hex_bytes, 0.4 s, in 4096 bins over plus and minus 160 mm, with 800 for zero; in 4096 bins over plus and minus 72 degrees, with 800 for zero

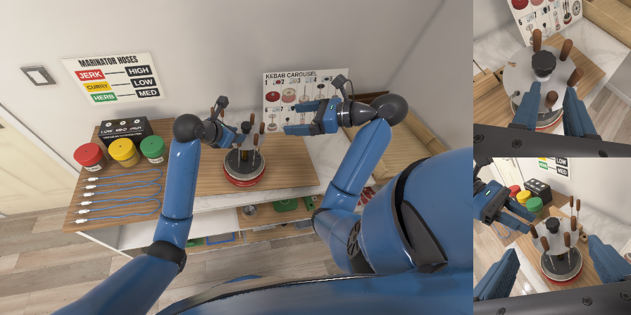R 171 431 455, -78 49 39, 45 0 89, 94. L 3 513 465, 53 66 53, 70 0 -71, 32. Base. Camera 1709, 0 81 59, 100 0 0

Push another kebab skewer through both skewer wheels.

8008008008008008000008304A78608A780476EA83800800800
